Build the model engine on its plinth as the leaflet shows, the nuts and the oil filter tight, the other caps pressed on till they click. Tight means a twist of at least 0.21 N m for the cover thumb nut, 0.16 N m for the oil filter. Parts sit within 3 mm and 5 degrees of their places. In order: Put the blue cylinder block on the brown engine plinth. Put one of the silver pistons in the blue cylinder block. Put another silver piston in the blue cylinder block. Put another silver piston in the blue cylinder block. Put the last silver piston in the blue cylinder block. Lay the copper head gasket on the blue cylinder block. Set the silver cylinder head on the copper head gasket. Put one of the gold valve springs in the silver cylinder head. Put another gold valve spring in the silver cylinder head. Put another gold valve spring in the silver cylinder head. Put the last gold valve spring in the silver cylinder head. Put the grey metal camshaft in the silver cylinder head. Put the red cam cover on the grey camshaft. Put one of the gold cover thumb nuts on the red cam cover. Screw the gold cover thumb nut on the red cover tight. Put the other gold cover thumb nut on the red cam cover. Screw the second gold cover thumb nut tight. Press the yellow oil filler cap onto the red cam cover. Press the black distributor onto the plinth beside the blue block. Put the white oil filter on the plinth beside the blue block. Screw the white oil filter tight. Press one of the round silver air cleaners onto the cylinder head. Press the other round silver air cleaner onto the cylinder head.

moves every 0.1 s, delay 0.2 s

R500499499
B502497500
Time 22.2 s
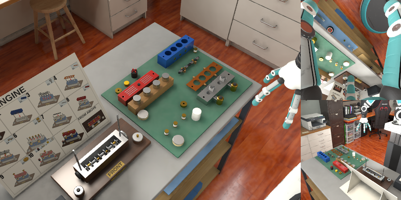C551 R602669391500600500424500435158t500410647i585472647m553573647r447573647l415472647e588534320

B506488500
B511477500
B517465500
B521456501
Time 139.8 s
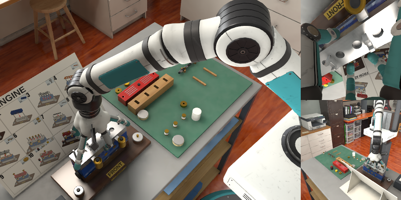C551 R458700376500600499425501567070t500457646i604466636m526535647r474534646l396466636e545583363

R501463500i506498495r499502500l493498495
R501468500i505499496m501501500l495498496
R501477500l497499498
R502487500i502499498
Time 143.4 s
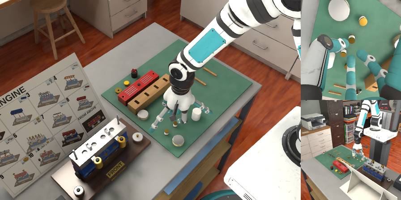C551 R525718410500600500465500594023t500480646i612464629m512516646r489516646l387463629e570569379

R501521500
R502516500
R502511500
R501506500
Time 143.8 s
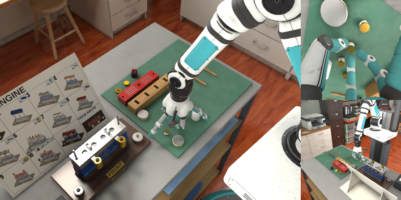C551 R525727410500600501465499594023t500480646i612464629m512516646r489516646l387463629e564574383

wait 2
Rt500501500m499499500r500499500
Rt500505500m497496500r502496500
hold
Rt500505500m497496500r503496500
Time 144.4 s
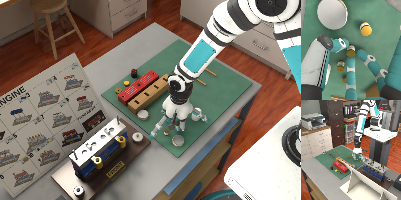C551 R525728410500600501465499594022t500481646i612464629m511515646r489515646l387463629e563575383

Rt500505500m497496500r503496500
Rt500503500m497496500r503496500
Rt500502498i500500501m499498498r502498498l501500501
Rt500503497i497501503m498498497r502498497l504502504
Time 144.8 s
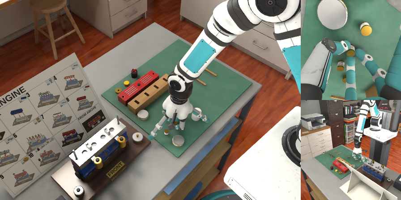C551 R525728410500600501465499594013t500486647i612464629m509512647r491512647l387463629e563575383

Ri495501504l506502505
Ri494502505m498498499
Ri494502505r502498499l504501503
Rt500503499l505502504
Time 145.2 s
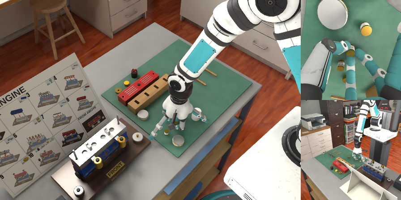C551 R525728410500600501465499594013t500486646i608465633m508512646r491512646l393465634e563575383

Ri496501503
R501497500
R501489500
R500479499i498501501l501500501
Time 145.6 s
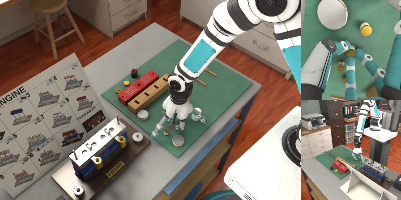C551 R525728410500600501465499594013t500486646i604466637m508512647r491512647l397467637e563575383

R496465496500498500500
R491455493500496500500
R482450488500493500500l499500499
R474451484500490500500
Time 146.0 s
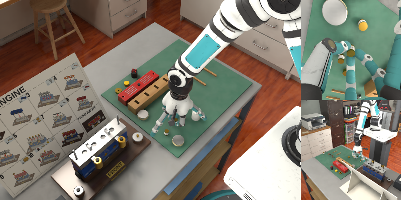C551 R523717409500600501463499593013t500486646i601467638m508512647r491512647l398467638e571568376

R467455480499487500500
R463460477499485500500l501500500
R459465474500484500500
R456470472500483500500
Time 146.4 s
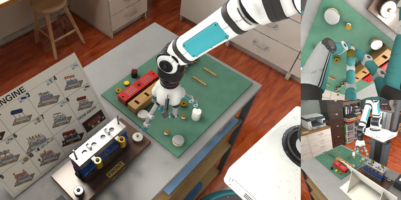C551 R508695400499600501446499584013t500486646i601467638m508512647r491512647l397467637e576563367

R454475471499482500500
R453479471499482500500
R452483470500481500500
R451487469500481500500
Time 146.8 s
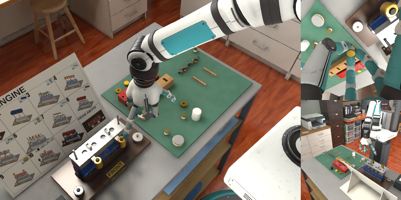C551 R488684388500600501426500567013t500486646i601467638m508512647r491512647l399467638e570565363

R450492469499481501500
R450497469499481501500
R452503469500481501500
R455510471500482501500
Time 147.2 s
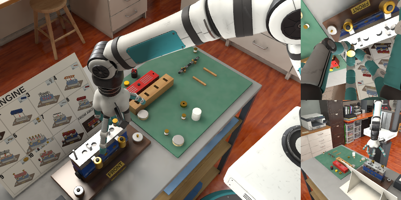C551 R466681374500600501410500543013t500486646i601467638m508512647r491512647l399467638e557573360

R467520479500487501500
R481527488500492501500
R493525495
R499519498499499501500
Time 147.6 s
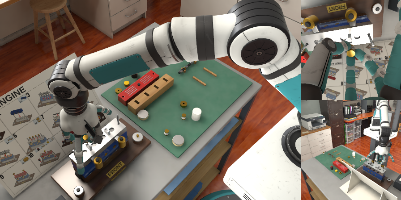C551 R451687365500600501403500525013t500486646i601467638m508512647r491512647l399467638e544584357

R502510500
hold
hold
hold
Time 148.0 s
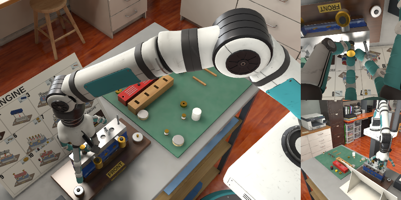C551 R450694365500600500403500523013t500486646i601467638m508512647r491512647l399467638e542586357

R501500499
R502501499
R502502499
R502503499
R502503499
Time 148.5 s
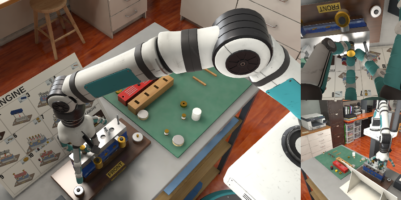C551 R450695364500600500403500523013t500486646i601467638m508512647r491512647l399467638e541586357

R502503500
R502504500
R501504500
R501503500
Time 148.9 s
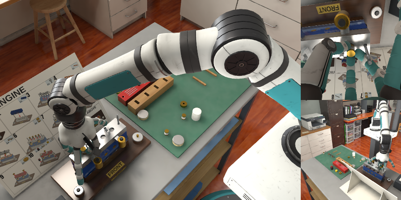C551 R450697364500600500403500523013t500486646i601467638m508512647r491512647l399467638e541587357

hold
hold
Rt500502499r501498499
Rt500501500m499499500r500499500
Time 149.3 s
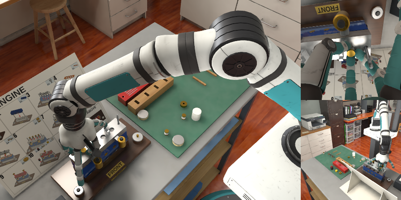C551 R450698364500600500403500523013t500486646i601467638m508512647r491512647l399467638e540587357

Rt500499500m500501500r500501500
Rm501501500r500501500
Rt500499500r500501500
Rt500499500m501501500r499501500
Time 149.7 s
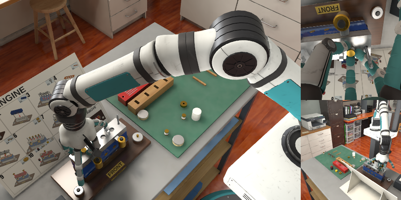C551 R450698364500600500403500523014t500485647i601467638m509512647r490512647l399467638e540587357

Rt500498500m502502500r498502500
Rt500497500
Rt500498500r499501500
Rm500501500
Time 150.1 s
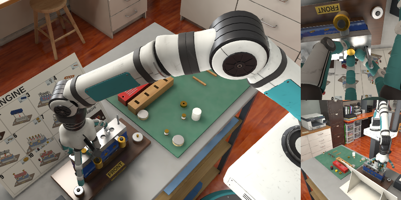C551 R450698364500600500403500523017t500483647i601467638m510513647r489514647l399467638e540587357

R502497500
R502488500
R501478500i505498497l495498497
R501475500i507498495l492498495
R502479499i508497494l492498494
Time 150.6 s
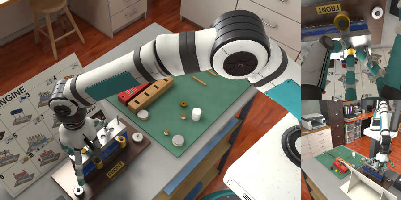C551 R450694364499600500403499523020t500482647i603467637m510514647r489514647l397466637e542585357

R502487499i506498495l495498495
R502495500i504499496l497499497
Ri502499498l496499496
Ri502499498l498499498
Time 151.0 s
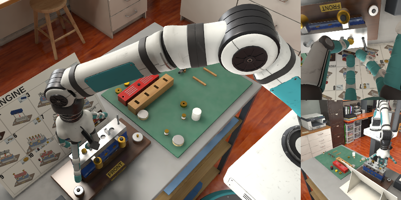C551 R450688364499600500403499523020t500482647i611464631m510514647r489514647l391465633e544583357

R502498500t500499500m501501500r500502500l498499498
R505491502500501500500t500498500m501502500r499502500
R509483505500503500500l496499496
R521478512500508500500m501501500
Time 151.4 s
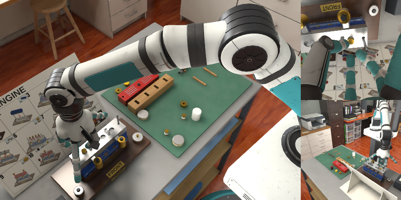C551 R450688364500600500403500523021t500481647i612463629m511515647r489515647l391465633e544583357

R533479520500512500500
R543484528500516500500
R548490531500519500500
R551495532500520499500
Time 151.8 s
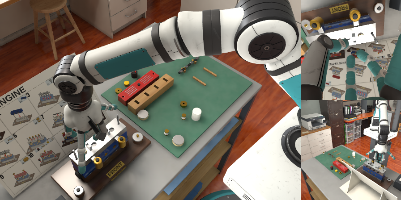C551 R460680371499600500407499536024t500480647i613463629m512516647r488516647l391465632e556573360

R551499533501520499500
R551503533501520499500
R551506532500520500500
R550509532500519500500
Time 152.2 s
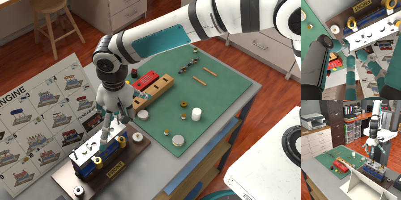C551 R482679385500600501422499562024t500480647i613463629m512516647r488516647l391465632e570565363

R550512532500519499500
R549515531500519499500
R548518531501519500500
R547523530501518500500
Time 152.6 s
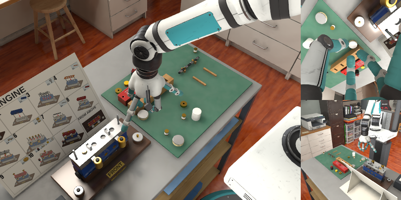C551 R506685401500600500446500584024t500480647i613463629m512516647r488516647l391465632e580561365

R546527528500517499500
R542533526500516499500
R536538524501514500500
R527541518501510500500
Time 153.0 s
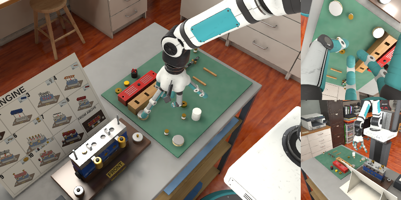C551 R523694412500600500467500594024t500480647i613463629m512516647r488516647l391465632e583562371

R519539512501506500500
R511531506501503499500
R505520502501502500500
R502509500
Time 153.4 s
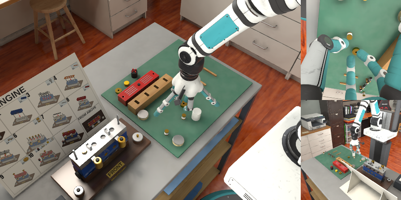C551 R533713419500600500481500598024t500480647i613463629m512516647r488516647l391465632e576567380

hold
R501499500500500500500
hold
R501501500
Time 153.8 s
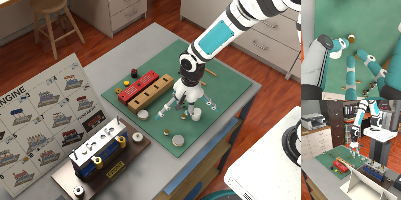C551 R534716419500600501482499598024t500480647i613463629m512516647r488516647l391465632e575568382

R501510501
R500519501
R501522501
R501521500
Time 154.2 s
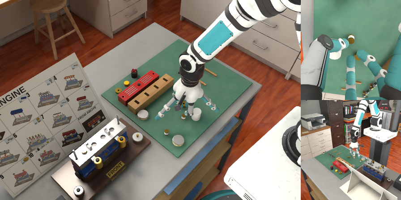C551 R533720419500600500482500598024t500480647i613463629m512516647r488516647l391465632e572570384

R502517500
R502512499
R501505500
R501501500
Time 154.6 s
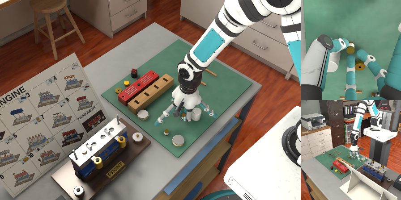C551 R533728419500600500482500598024t500480647i613463629m512516647r488516647l391465632e568574388

hold
Rt500502500m499498500r501498500
Rt500505500m497496500r503496500
Rt500505500m497496500r503496500
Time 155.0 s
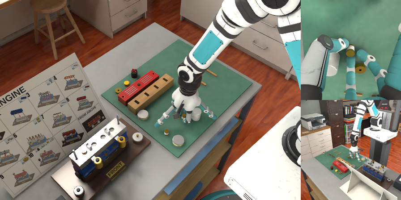C551 R533728420500600500482500598023t500480647i613463629m512516647r488516647l391465632e567575389

Rt500505500m497495500r503495500
Rt500505500m497495500r504495500
Rt500502500m496495500r501499500
Rt500503498i499501501m498497498r502497498l497499498
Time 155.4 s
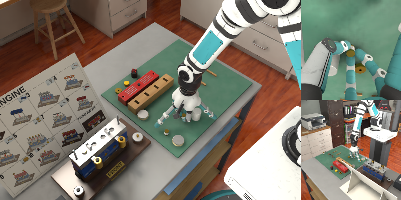C551 R533728420500600501482500598012t500486648i613463629m509511648r491512648l391465632e567575389

Rt500504497i495502504r503497497l500500499
Ri494502505m498498497l502500501
Rr502498498l505502504
Ri496501503
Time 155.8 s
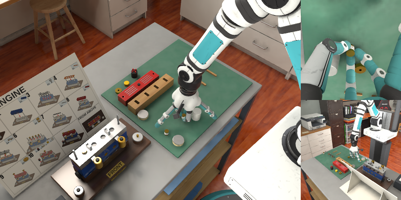C551 R533728419500600500482500598012t500486647i609465632m509511647r492511647l391465632e567575389

Ri496501503r502497498l504501503
Ri496501503l504501503
R501497500
R501489499
R500478498i498501501l502500501
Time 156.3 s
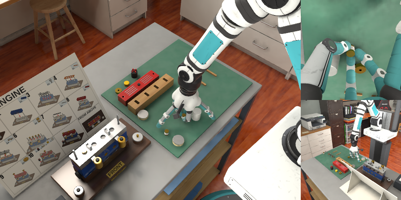C551 R533728420500600500482500598012t500486647i604466636m509511647r491512647l396466636e568574388

R495464496
R490454493499498500500
R481450487499496500500
R473451482500495500500
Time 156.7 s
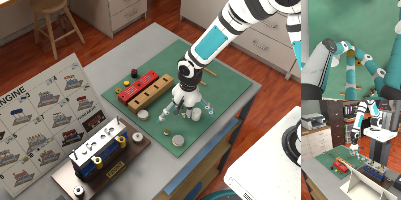C551 R531714418500600500481500598012t500486647i601467638m508511647r491512647l399467638e575567380

R466456478500494500500
R461461476500493500500
R457466473499493500500
R455470472499493500500
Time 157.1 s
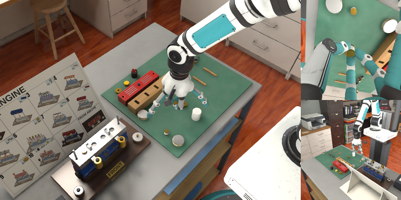C551 R516695409500600501472499596012t500486647i601467638m508511647r491512647l399467638e579562369

R453476470499492500500
R452480470499491501500
R451484469500491501500
R450487468500491500500
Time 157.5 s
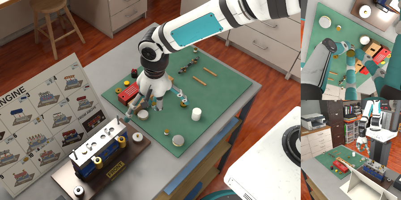C551 R498685397501600500462500593012t500486647i601467638m508511647r491512647l399467638e574564365

R450491467499491500500
R450496468499491501500
R451503469500491501500
R454511470500492501500
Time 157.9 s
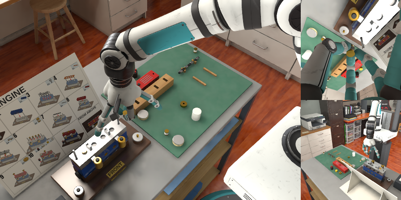C551 R476681384501600500450500587012t500486647i601467638m508511647r491512647l399467638e561570362

R465520477499494501500
R479527486499496501500
R492525495
R499519499
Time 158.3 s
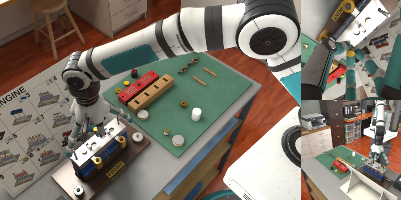C551 R457689372501600500441501580012t500486647i601467638m508511647r491512647l399467638e547580360

R502510500
hold
hold
hold
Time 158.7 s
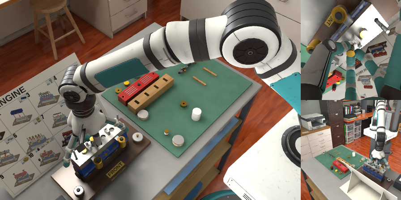C551 R456695371500600500440500580012t500486647i601467638m508511647r491512647l399467638e545582360

hold
R502501500
R502502500
R502502499
R502502499501500501500
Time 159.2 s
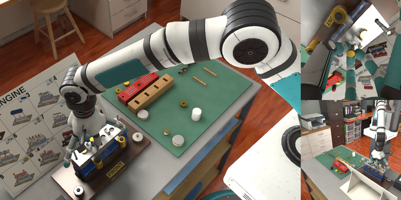C551 R456695371500600500440500580012t500486647i601467638m508511647r491512647l399467638e545583360

R502504500
R501504500
R501504500
R501502500
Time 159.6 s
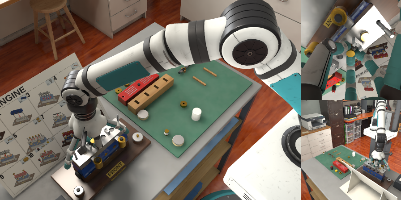C551 R456698371499600501440499580012t500486647i601467638m508511647r491512647l399467638e545583360

hold
R502499500
hold
hold
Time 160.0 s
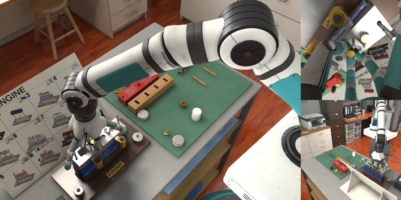C551 R456698371499600501440499580012t500486647i601467638m508511647r491512647l399467638e544583360

Rt500502499m498499499r501499499
Rt500499500m500499500r500499500
Rm501500500r500501500
Rm501501500r500501500
Rt500499500r499501500
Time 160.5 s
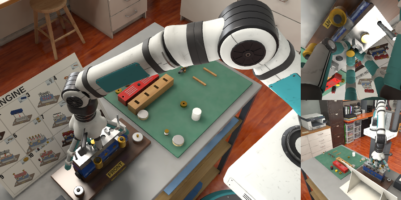C551 R456698371499600501440499580014t500485647i601467638m509512647r491512647l399467638e544583360

Rm501502500r499501500
Rt500497500m501502500r498502500
Rt500498500i505498497m501502500l495499497
Ri508497494r499501500l492498494
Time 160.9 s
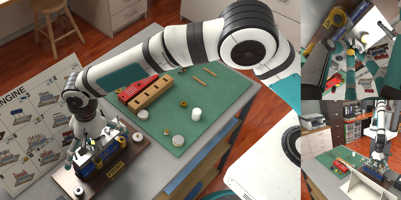C551 R456698371499600501440499580018t500483647i601467638m510514647r490514647l399467638e544583360

Ri508497494l492498494
R502493500i506498495l494498495
R502483500i504499497l496499496
R502476500i503499498l497499498
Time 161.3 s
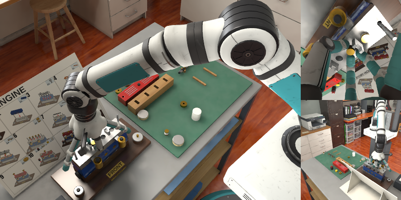C551 R456697371500600501440499580020t500482647i610464631m511514647r489515647l390464631e545583360

R501476500
R501483500
R501491500
Ri501500499
